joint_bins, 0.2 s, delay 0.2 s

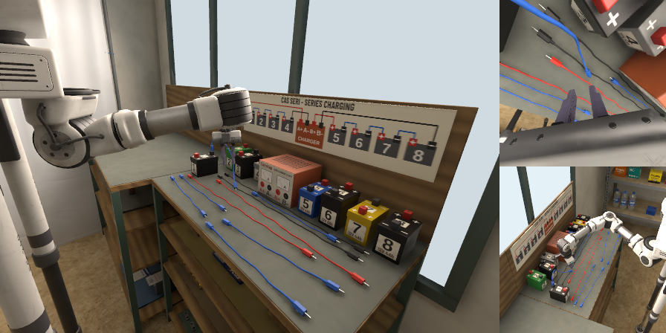R joints 31 102 -93 98 99 -98 14, 725 113 112, -4 -23 -97, 80 -59 10, 25. Torso joints 659. Base. Camera 236 -636 410, 59 74 -33, 79 -61 4

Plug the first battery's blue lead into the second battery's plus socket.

115 133 110 118 130 127 123 58 128 128 128 128
